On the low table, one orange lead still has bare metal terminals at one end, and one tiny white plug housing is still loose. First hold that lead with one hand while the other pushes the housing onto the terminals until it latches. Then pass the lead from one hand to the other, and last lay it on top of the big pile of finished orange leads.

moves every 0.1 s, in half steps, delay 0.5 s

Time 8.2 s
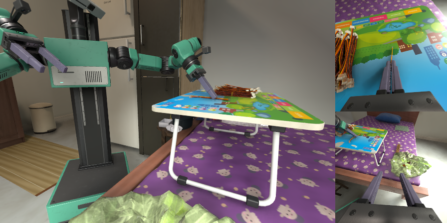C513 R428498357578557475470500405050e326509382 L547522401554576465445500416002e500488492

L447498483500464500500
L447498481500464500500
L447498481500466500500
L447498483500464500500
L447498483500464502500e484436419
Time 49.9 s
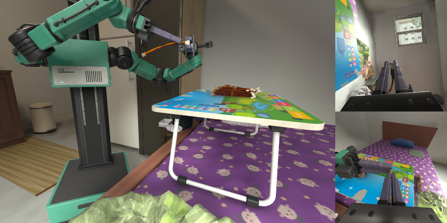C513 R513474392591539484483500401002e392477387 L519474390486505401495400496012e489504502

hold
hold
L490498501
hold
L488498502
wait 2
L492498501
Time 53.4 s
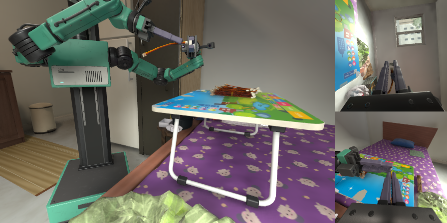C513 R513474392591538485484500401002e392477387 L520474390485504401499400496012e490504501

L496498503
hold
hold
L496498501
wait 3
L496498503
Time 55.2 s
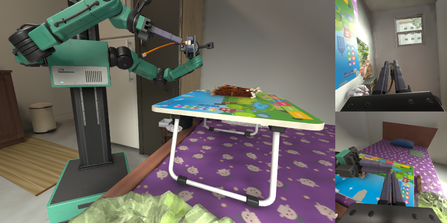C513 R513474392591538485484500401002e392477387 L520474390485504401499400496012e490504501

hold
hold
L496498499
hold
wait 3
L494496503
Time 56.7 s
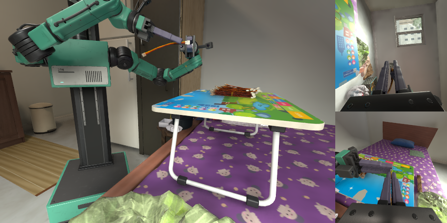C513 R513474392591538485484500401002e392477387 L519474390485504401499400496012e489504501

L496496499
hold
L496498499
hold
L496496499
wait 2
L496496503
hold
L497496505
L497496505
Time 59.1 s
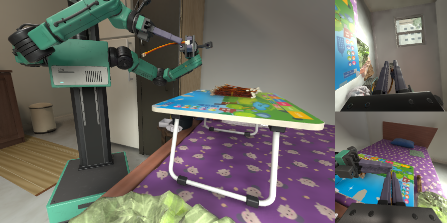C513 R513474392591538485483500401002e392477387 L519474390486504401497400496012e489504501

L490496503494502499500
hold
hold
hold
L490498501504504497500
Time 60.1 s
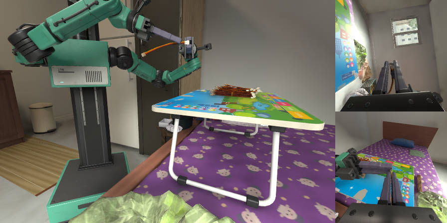C513 R512474392591539485484500401002e392477386 L519474391487500401495400501012e488507501

L488498502502504500500
hold
hold
L486498502498504500500
L486498502494504501500
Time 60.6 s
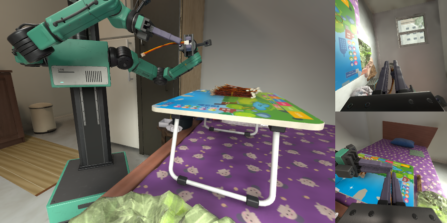C513 R512474392591539485483500401002e392477386 L518474390487508401493400493012e490503502

L484496502494504501500
L482496503496504501500
hold
L484498500498506500500
hold
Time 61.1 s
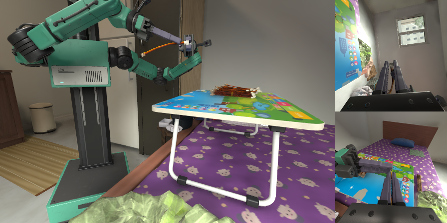C513 R512474392591539485484500401002e392477386 L518474390487506401494400494012e489504502

hold
L490498501
L498498500
L504498499
L506498499501502504500e508488499
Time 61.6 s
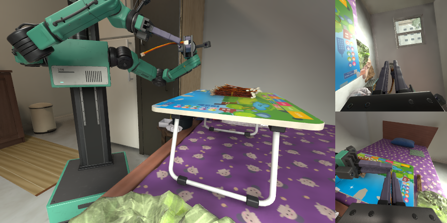C513 R512474392591539485484500401002e392477386 L518474390488504401494400497012e488505502

L506500501501500510500
L502500502502500516500
L500500502503500518500
L498500502503498518500
hold
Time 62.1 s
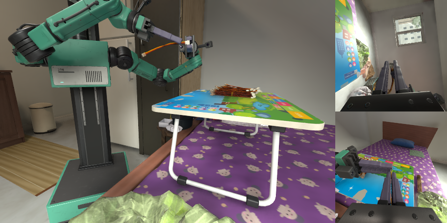C513 R513474392591538485483500401002e392477387 L519474390485504401495400497012e489505501

L498496502500500502500
hold
L498498500
L496498501
hold
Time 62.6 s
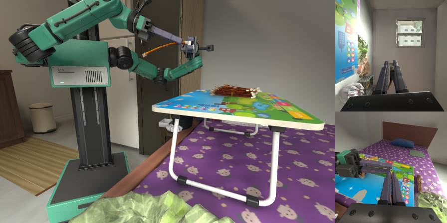C513 R513474392591538485484500401002e393477387 L520475390485504401509401495012e490503502

L494498503
L492498503
L492498501
hold
hold
hold
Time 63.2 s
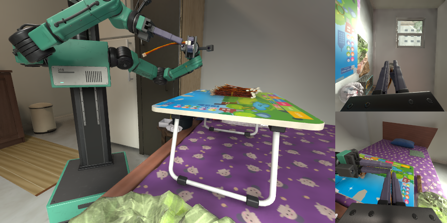C513 R513474392591538485484500401002e392477387 L520474390485504401509401494012e490503502

hold
L496498499
hold
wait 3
L496498499
hold
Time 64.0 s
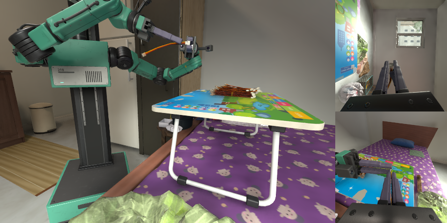C513 R513474392591539484483500401002e392477387 L519474390485504401509401495012e489503502

hold
hold
hold
L496498499
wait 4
L496498499
hold
hold
L496498503
L497496505
hold
hold
hold
L496496503
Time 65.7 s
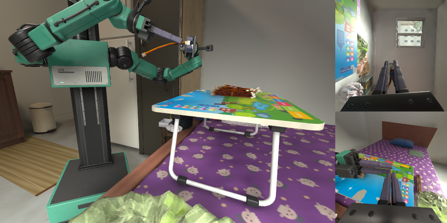C513 R513474392591538484483500401002e392477387 L519474390485504401509401495012e490503502

L497496505
L497496505
hold
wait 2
L497496505
hold
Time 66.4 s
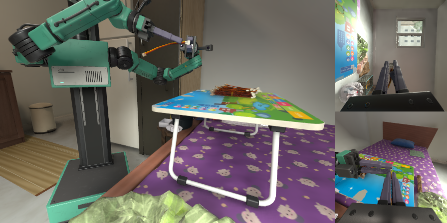C513 R513473392591538485484500401002e392477387 L519474391485504401509401494012e489503502

hold
hold
L496496499
L495496495
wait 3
L496496503
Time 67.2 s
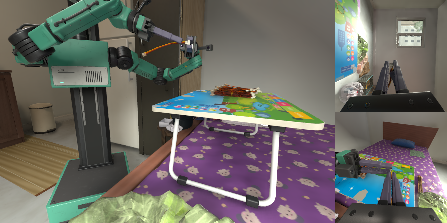C513 R513473392591538485484500401002e392477387 L519474391485504401509401494012e489503502

L497494505
hold
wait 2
L496498501504500497500
L496498501509500495500
L496498501
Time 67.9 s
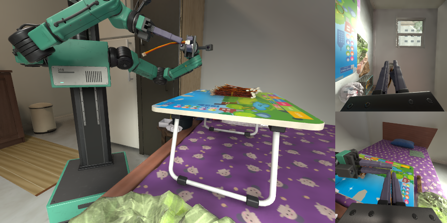C513 R513473392591538485484500401002e392477387 L519474391485504401509401494012e490503502

hold
L496498501
hold
hold
L496496501499502496500
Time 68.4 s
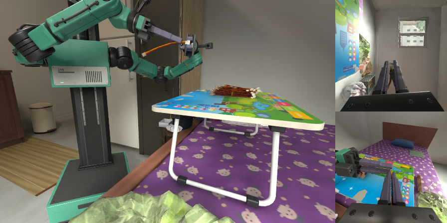C513 R513473392591538485484500401002e392477387 L519474390486509401507401490012e490501502

L494496503499502492500
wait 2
L496498501
hold
L496498501502500500500
L496496501506500497500
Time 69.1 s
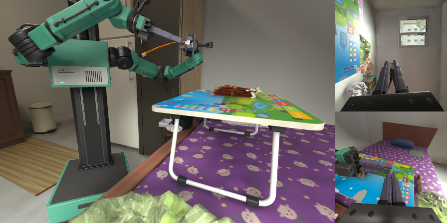C513 R513473392591538485484500401002e392477387 L519474391485509401504401490012e490501502

L496496499508500497500
hold
L496498501
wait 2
L496496503492502499500
L496496503484502500500
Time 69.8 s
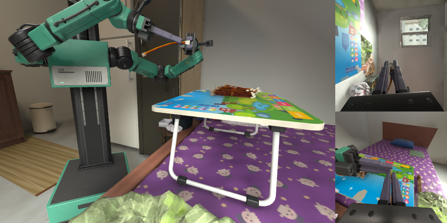C513 R513473392591538484483500401002e392477387 L519474390486513402503401486012e491499502

L496496503486500502500
hold
hold
L496496503502502502500
L499496504505500505500
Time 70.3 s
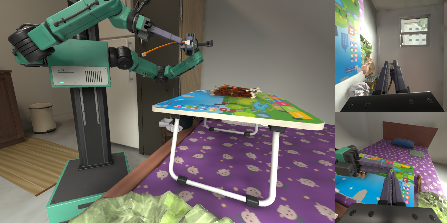C513 R513473392591538485484500401002e392477387 L519474390486509401503401490012e491500502

L499494504503500504500
hold
hold
hold
L496496499
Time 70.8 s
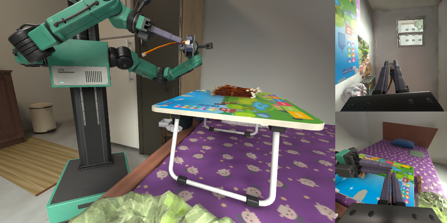C513 R513473392591538485484500401002e392477387 L519474391486507401505400492012e490502502

L495494495
hold
hold
hold
L497494505
L497492507
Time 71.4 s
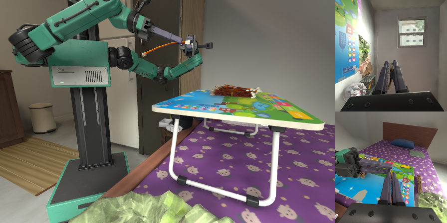C513 R513473392591538485484500401002e392477387 L519474390486507401506400492012e490502502

hold
L497494505
hold
hold
L496494499
L495494495
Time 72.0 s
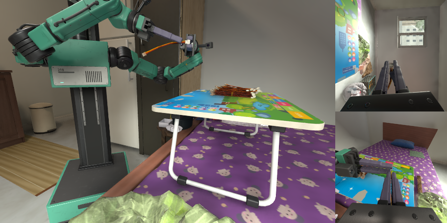C513 R513473392591537485484500401002e392477387 L519473391486507401506400492012e490502502

hold
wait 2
L496496503500500498500
L495498505501500496500
L495498505
hold
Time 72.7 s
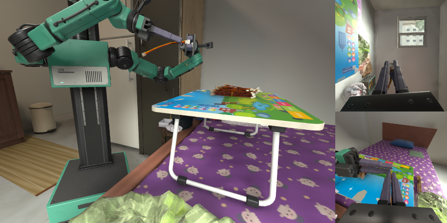C513 R513473392591537484483500401002e392477387 L519474390486507401506401492012e490502502

hold
L494498503499502494500
L492498501499502490500
hold
hold
hold
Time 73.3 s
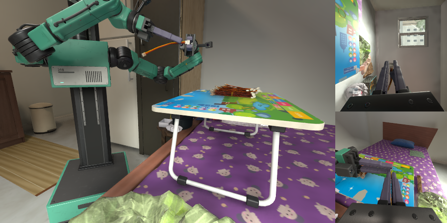C513 R513473392591538485484500401002e392477387 L519474391486508401504400491012e490502502

L494496503499502496500
L494496503499502492500
hold
L492498501
hold
hold
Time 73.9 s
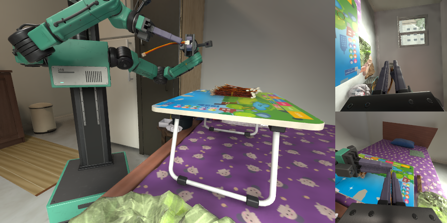C513 R512473392591538485484500401002e392477387 L519474391486509401499400491012e490502502

L494498503499502496500
L492498503499502492500
L492498501499502494500
hold
hold
hold
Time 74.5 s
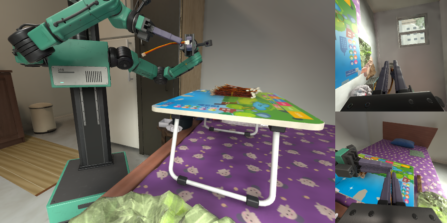C513 R512473392591538485484500401002e392477386 L519474391487509401495400492012e490502502

L492498503499502496500
L492498503499502492500
hold
L492498501
hold
hold
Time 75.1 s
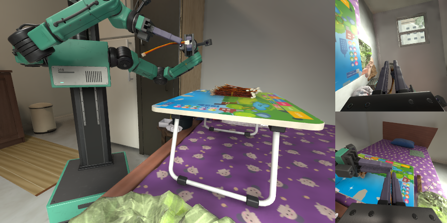C513 R512474392591538485484500401002e392477386 L519474391487509401493401492012e490502502

L494498501500502502500
L494498501499502504500
L496498501499502506500
L496498501501502506500
L496498501501502504500
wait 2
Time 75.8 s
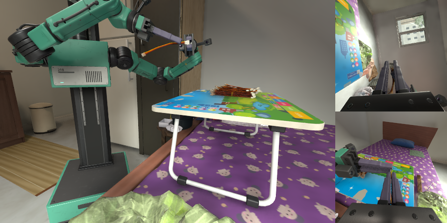C513 R512474392591538485484500401002e392477386 L519474391487508401491401493012e490503502

L496498503500500500507
hold
hold
hold
hold
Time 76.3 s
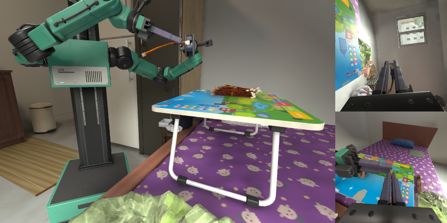C513 R513474392591538485483500401002e392477387 L519474390486508401494400493012e490503502

hold
hold
L496498499501502508504
L496498499504502514500
L496498499503500510500
L494498499
L493498497
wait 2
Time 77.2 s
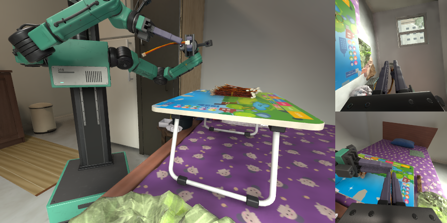C513 R513474392591538485483500401002e392477387 L519474390486508401497400493012e490502502

hold
L497496505502502500500
L497496507504502499500
L497498507504500499500
hold
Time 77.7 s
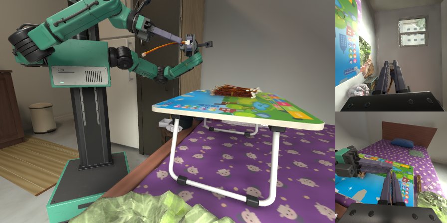C513 R513474392591538484483500401002e392477387 L519474390486509401501400491012e490502502

hold
L497498505
hold
hold
hold
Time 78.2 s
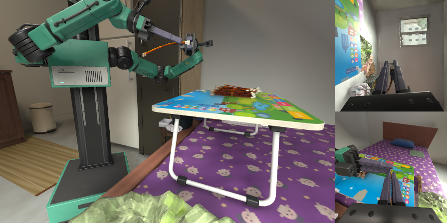C513 R513474392591538485484500401002e392477387 L519474391486511402501401489012e491501502

L496498499502502500500
L495498495506502499500
L495498495
hold
L496498499
L495498497
hold
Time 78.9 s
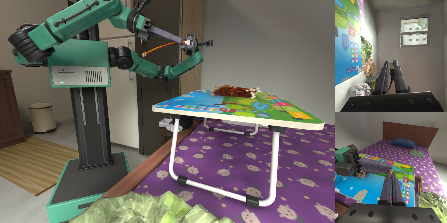C513 R513474392591538485484500401002e392477387 L519474391486512402501401488012e491501502

hold
hold
L495496505502500500500
L495498509504500499500
L497498508
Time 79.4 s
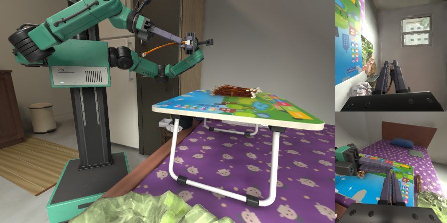C513 R513474391591538484483500401002e392477387 L519474390486514402501401486012e492499502

L497498505
hold
L497498505
hold
hold
hold
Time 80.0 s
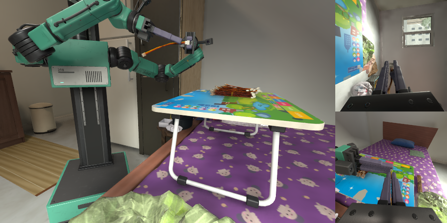C513 R513474392591538485484500401002e392477387 L519474391486516402500401484012e492499502

L496498499504500499500
L495498493506500499500
hold
L495498497502502500500
hold
L495498497
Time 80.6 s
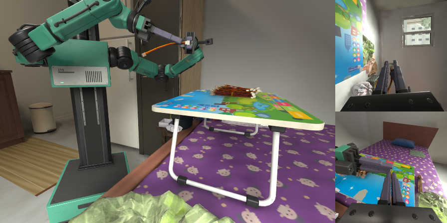C513 R513474392591538485484500401002e392477387 L519474391486516402500401484012e492499502

hold
hold
hold
L500498502
L506498501
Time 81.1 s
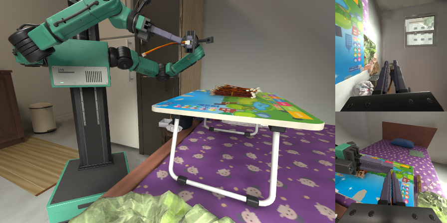C513 R513474392591538484483500401002e392477387 L519474390486519403500402481012e493497501

L506498501495498505500
L505498503490498512500
L503500506487500520500
L501500506487500522500
L499500504492498513500
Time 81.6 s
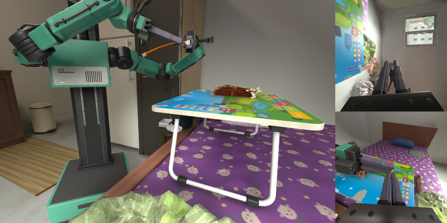C513 R513474392591538485484500401002e392477387 L519474389485519403500402481012e493497501

L494498503e497498505
hold
hold
hold
hold
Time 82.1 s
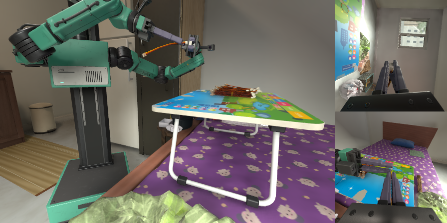C513 R513474392591538485484500401002e392477387 L521475390485507401515402491012e491502502

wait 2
L492496503
L490498503
L492498501
hold
L496498501500502500500
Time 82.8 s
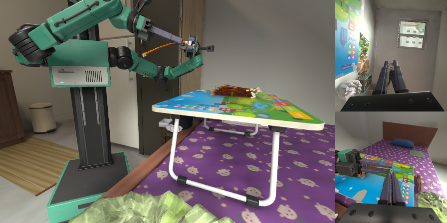C513 R513474392591538485484500401002e392477387 L520475390485507401515402491012e491501502

hold
hold
L496498501
hold
L496498499
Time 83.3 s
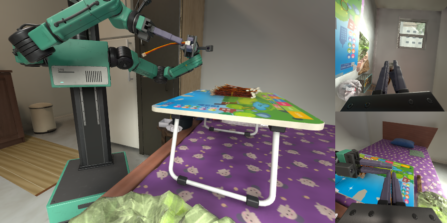C513 R513474392591538485483500401002e392477387 L519474390485507401515402491012e490501503

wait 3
L496498503
L497498505
L497498505
L497498505
hold
hold
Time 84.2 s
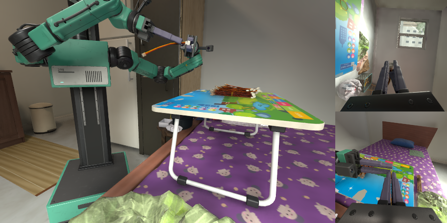C513 R513474392591538485483500401002e392477387 L519474390484507401515402491012e490501502

L496498501496500501500
L494498499492500501500
L494498499490500501500
L494498499492502501500
L496498503494502501500
L497498505
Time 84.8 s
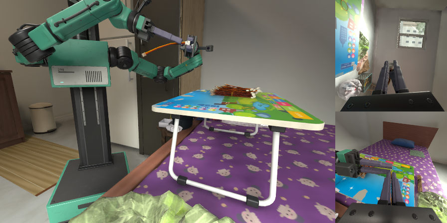C513 R513474392591538485484500401002e392477387 L519474391484506401515402491012e490502503

hold
hold
hold
L496498501498500500500
L496498499494500501500
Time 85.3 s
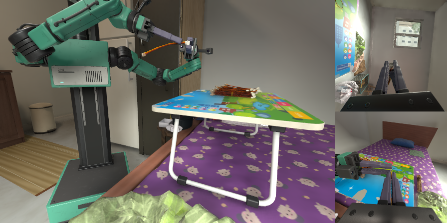C513 R513474392591539485484500401002e392477387 L519474390484499401516401498012e488505502

L496498499490500501500
L496498501490500501500
L496498503
L495498505
hold
L496498503500502498500
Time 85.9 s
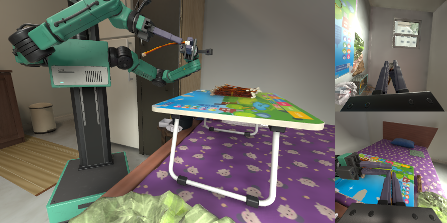C513 R513474392591539485483500401002e392477387 L519474390485497401517401500012e488506502

L496498501
hold
hold
L494498501506500497500
L494498501511502492500
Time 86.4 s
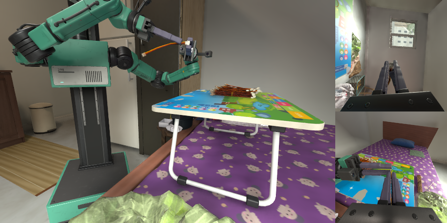C513 R513474392591539485484500401002e392477387 L519474391485493401517402505012e487508502

L492498499511502490500
L492498499507502493500
L492498501505502493500
L494498503
L494498503500502498500
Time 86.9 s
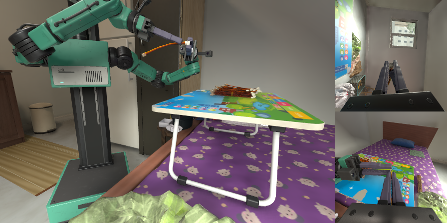C513 R513474392591538485484500401002e392477387 L519474391485496401515401502012e488506502

L494498501500502498500
hold
hold
L494498501499502496500
L494498501499502494500
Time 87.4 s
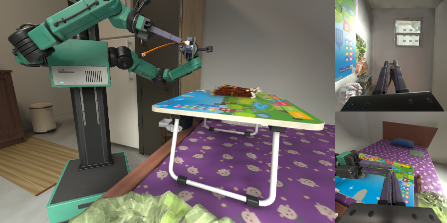C513 R513474392591539485484500401002e392477387 L519474391484502401510401497012e489504502

L494498501499502492500
L494498503
L494498503499500496500
hold
hold
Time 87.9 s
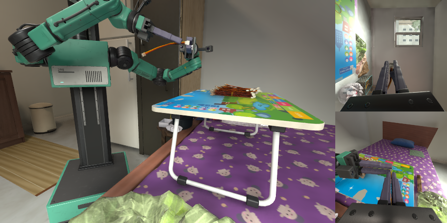C513 R513474392591539485483500401002e392477387 L519474390484501401507400497012e489504502

L492498501504502499500
L490498501508502499500
L488498502510502499500
L488498502510502499500
hold
